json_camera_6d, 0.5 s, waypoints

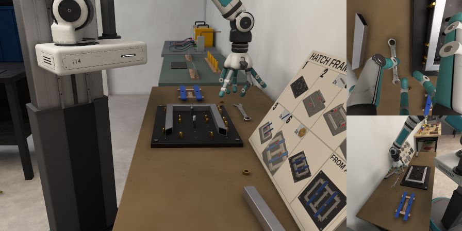R 242 -93 1100, 0 94 35, -56 -29 78, 43, tips 0 -29 147, 113 -36 129, 17 24 146, -17 24 146, -113 -36 129. Base. Camera 1255, -1 -94 -34
{"arm": {"position": [0.242, -0.093, 1.100], "rotation": [-0.827, 0.198, -0.526, -0.562, -0.289, 0.775], "gripper": 0.043, "thumb": [0.000, -0.029, 0.147], "index": [0.113, -0.036, 0.129], "middle": [0.017, 0.024, 0.146], "ring": [-0.017, 0.024, 0.146], "little": [-0.113, -0.036, 0.129]}, "base": [0.000, 0.000, 0.000]}

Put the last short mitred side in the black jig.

{"arm": {"position": [0.389, -0.068, 1.072], "rotation": [-0.444, 0.315, -0.839, -0.896, -0.146, 0.420], "gripper": 0.043, "thumb": [0.000, -0.029, 0.146], "index": [0.112, -0.036, 0.130], "middle": [0.017, 0.024, 0.146], "ring": [-0.018, 0.025, 0.146], "little": [-0.112, -0.036, 0.130]}, "base": [0.000, 0.000, 0.000]}
